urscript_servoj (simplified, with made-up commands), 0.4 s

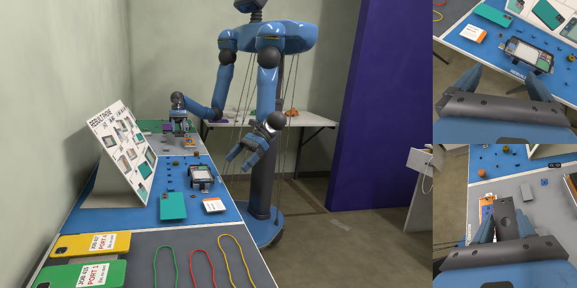R joints -15 7 112 39 -91 130, 483 39 71, 18 71 -68, 97 -25 -1, 47. L joints 61 10 108 40 -87 132, 441 576 84, 76 5 -64, 7 -100 0, 94. Torso joints 649. Base. Camera 932 1376 438, -43 -85 -29, -90 44 4
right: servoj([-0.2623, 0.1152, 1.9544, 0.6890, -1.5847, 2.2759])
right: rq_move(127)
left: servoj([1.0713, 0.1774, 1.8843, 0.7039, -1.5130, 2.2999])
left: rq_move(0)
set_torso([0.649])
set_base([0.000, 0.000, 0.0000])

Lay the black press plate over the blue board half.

right: servoj([-0.2816, 0.1054, 1.9648, 0.6804, -1.5746, 2.2895])
right: rq_move(154)
left: servoj([1.0721, 0.1773, 1.8842, 0.7047, -1.5131, 2.2991])
